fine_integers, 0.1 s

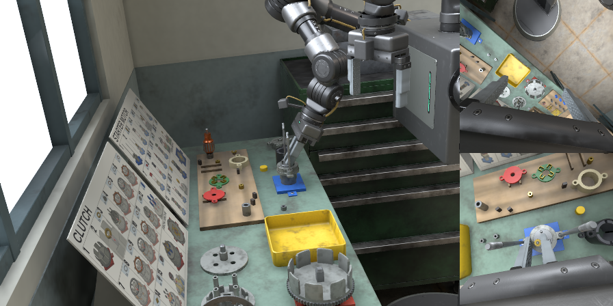R 447 -88 885, 50 0 -87, 0 -100 0, 18. L 320 271 1160, 0 0 -100, -47 88 0, 110. Base. Camera 638 1266 1490, -2 -92 -39, -99 6 -10
44721,-8758,88494,30337,-5,8126,1796,31958,27073,116010,7627,-30456,29,11000,0,0,0

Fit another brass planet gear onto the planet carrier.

44733,-8757,88885,30345,-8,8108,2796,31957,27072,116015,7627,-30457,29,11000,7,0,-1
